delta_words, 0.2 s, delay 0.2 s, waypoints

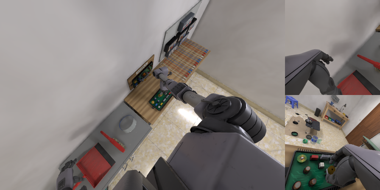R 225 905 406, 0 100 0, 24 0 -97, 30, tips 15 24 124, 22 70 126, 5 69 125, -11 40 66, -27 37 59. L -385 691 -212, -9 100 -1, 63 4 -78, 96, tips 15 12 123, 26 -105 124, 5 -106 125, -16 -106 122, -40 -102 103. Base. Camera 1805, 0 93 36, 100 0 0

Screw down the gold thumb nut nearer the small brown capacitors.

R left 1 tipaway 0 close 4t500503500i500496500m500497500r500500499l500500500 L right 0 tipaway 0 B500500500
